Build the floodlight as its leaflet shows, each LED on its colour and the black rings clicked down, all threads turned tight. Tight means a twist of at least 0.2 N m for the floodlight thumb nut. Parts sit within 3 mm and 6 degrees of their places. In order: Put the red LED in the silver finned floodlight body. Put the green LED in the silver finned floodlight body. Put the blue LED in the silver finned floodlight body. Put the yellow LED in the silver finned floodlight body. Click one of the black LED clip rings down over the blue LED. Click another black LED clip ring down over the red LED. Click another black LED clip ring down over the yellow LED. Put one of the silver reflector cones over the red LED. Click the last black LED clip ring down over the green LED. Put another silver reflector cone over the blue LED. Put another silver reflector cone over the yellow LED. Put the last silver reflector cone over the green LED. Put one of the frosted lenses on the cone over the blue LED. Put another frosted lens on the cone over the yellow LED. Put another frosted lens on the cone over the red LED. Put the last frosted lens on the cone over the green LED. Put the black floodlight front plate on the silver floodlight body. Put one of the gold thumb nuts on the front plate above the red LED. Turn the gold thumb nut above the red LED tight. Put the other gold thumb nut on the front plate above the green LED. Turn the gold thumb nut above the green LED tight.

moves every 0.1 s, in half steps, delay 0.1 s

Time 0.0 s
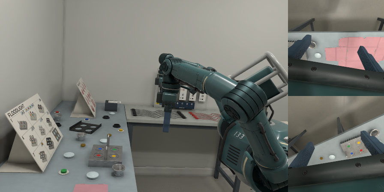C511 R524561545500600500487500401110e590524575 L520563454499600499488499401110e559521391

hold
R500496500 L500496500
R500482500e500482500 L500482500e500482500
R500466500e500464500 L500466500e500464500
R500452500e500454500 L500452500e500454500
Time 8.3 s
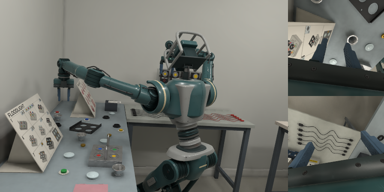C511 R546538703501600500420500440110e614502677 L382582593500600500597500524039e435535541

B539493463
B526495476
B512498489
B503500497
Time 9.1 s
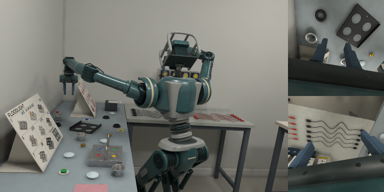C511 R553538720500600500413500450110e617502686 L377582631500600500599500513039e424535573

B507499495
B507499494
B507499493
B508499493
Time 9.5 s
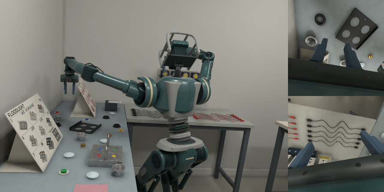C511 R554538723500600500413500451110e617502688 L377581636500600500599500511039e423535577

B509499492
B510499492
B510498491
B510498491
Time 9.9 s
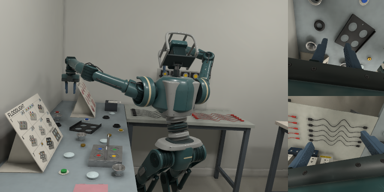C511 R555538726500600500411500453110e618502690 L376582643500600500600500509039e421535583

B510498490
B511499490
B511499490
B511499490
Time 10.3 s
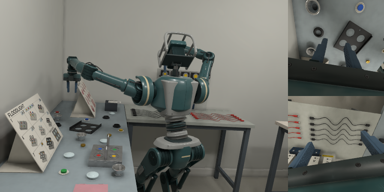C511 R558538730500600500410500456110e619502692 L376581652500600500600500506039e419535591

B511498490
B511498490
B511498491
B510499491
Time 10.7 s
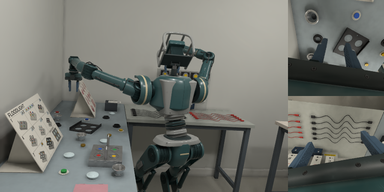C511 R560538734500600500409500459110e620502694 L376581662500600500600500503039e417535599

B509499491
B509499491
B508498492
B508499493
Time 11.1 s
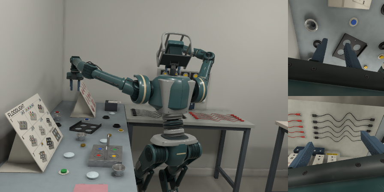C511 R562538738500600500408500461110e621502696 L376581670500600500600500501039e416535607

B507499494
B506499495
B505499496
B504500497
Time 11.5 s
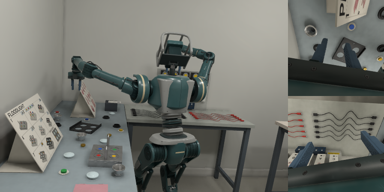C511 R563538740501600500407500463110e622502698 L377582676500600500600500499039e415535612

B503500497
hold
hold
hold
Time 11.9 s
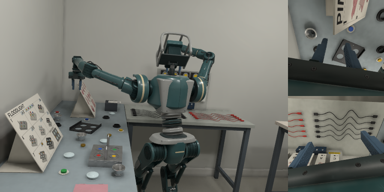C511 R564538741501600500407500463110e622502699 L377582679500600500600500498039e414535614

B501500499
B503499498
B504499497
B504499496
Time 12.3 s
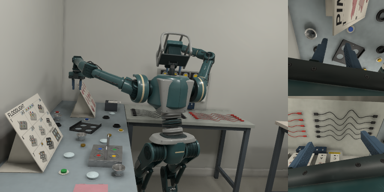C511 R564538742500600500407500464110e622502699 L377582679500600500600500498039e414535615

B504500496
B504500496
B505499496
B505499495
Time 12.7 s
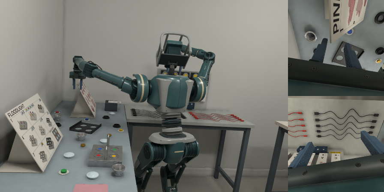C511 R565538743500600500406500465110e623502700 L377581683500600500600500497039e414535618

B505499495
B505500495
B505499496
B504499497
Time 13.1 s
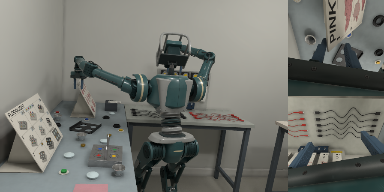C511 R566538745500600500406500466110e623502701 L378581688500600500600500495039e414535622

B503499497
B502500498
B502500498
hold
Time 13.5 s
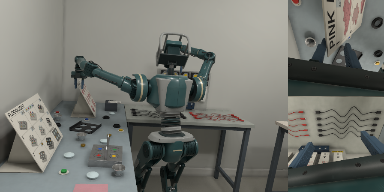C511 R567538746500600500406500467110e624502701 L378581690500600500600500495039e413535625

hold
hold
hold
L493508493506498499500
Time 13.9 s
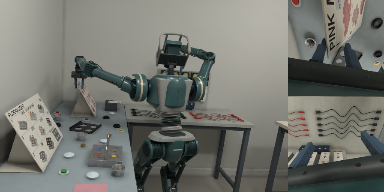C511 R567538747500600500406500467110e624502702 L378581691500600500600500494039e413535625

L483518486513494499500
L468534473526488501500
L452546464536484500500
L432564461545478502500
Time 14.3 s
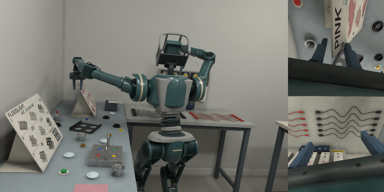C511 R568538747500600500406500467110e624502702 L375584689500599510600500498040e412539618

L419572469547476503500
L414570487550472505500
L413562506548466508500
L414560530541460511500
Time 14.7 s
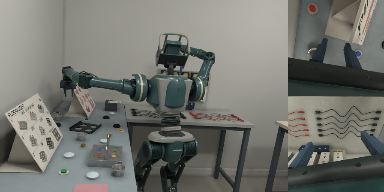C511 R567538746501600500406500467110e624502702 L360598682494591541599500515039e411551602

L417558554535454512500
L424554572531452512500
L428550577527452514500
L435546574523454516500
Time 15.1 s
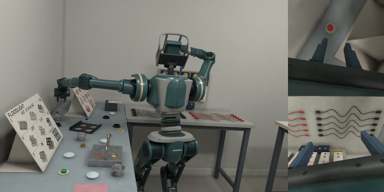C511 R567538747500600500406500467110e624502702 L343610692472576558590500544039e410553607

L439540567520458514500e500522592
L455528552515470510500e506526577
Re500504500 L472518534509480508500e505522552
L488506518e504512527
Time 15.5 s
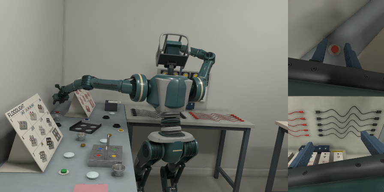C511 R567538747500600500406500467110e624502701 L331619704449564557574500567039e410557625

Le502500511
hold
hold
L502518501
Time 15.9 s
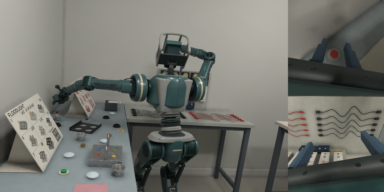C511 R567538747500600500406500467110e624502702 L329619706445562556571500570039e411558628

L505538503
L505562506
L507574507
L505564503
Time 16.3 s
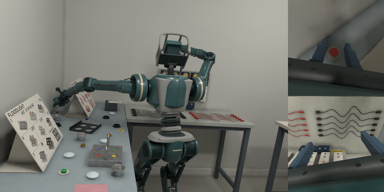C511 R567538747500600500406500467110e624502702 L330626707445562556571500570039e411562630

L500542500
L498518499
hold
hold
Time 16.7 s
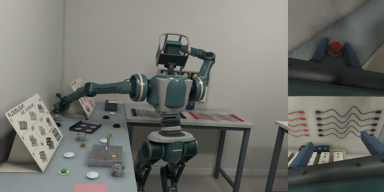C511 R567538747500600500406500467110e624502702 L330636708445562556571500570039e413570634

L500500500
hold
L500500500500498500477
hold
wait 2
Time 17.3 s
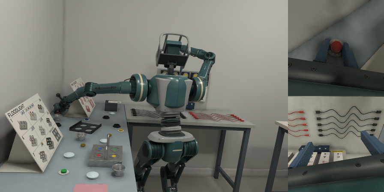C511 R567538747500600500406500467110e624502702 L330636708444562555571500571025e413569634

hold
hold
L500502500500500500490
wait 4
L500486500
L502468497500502500500
L511438481505508503500
